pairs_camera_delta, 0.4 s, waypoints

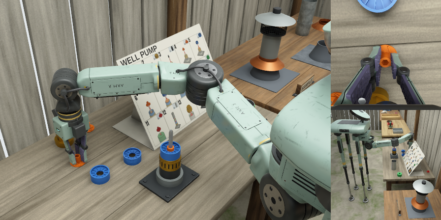R -263 138 1074, -1 83 56, -71 38 -59, 16. Base. Camera 740, 2 -83 -56

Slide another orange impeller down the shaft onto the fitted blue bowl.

position x=+90 y=-82 z=-82 rotation rx=+0.0 ry=+8.5 rz=+5.9 grip=-7 | base forward=+0 left=+0 turn_left=+0.0
